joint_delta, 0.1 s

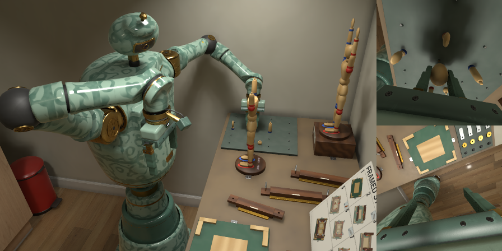R joints 7 127 25 131 164 -99 77, 299 -290 407, 1 0 -100, -1 -100 0, 110. L joints 96 82 -122 98 -100 63 -89, 372 466 59, 3 -19 -98, 99 14 0, 35. Torso joints 354. Base. Camera 665 -896 953, -36 76 -54, 92 38 -7

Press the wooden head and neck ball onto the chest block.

R499500500499500500500500 L507456517515483519556490 B500500500
